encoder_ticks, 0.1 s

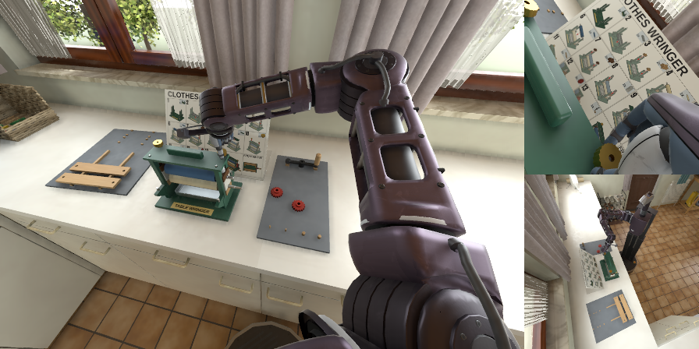R joints 113 38 -115 104 68 -69 86, 562 -136 206, -1 1 -100, 97 -25 -1, 11, tips 12 22 104, 13 55 105, 6 36 55, -8 34 50, -18 33 45. Torso joints 772. Base. Head -28 46. Camera 123 -41 560, 61 -32 -72, -47 -88 0
3338,2475,737,3227,2824,1258,3026,11,12,22,104,13,55,105,6,36,55,-8,34,50,-18,33,45,772,0,0,2048,1730,2571

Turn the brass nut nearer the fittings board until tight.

3414,2326,604,3147,2957,1161,3339,0,15,37,100,15,40,100,6,36,54,-8,35,48,-18,34,43,771,0,0,2048,1730,2572
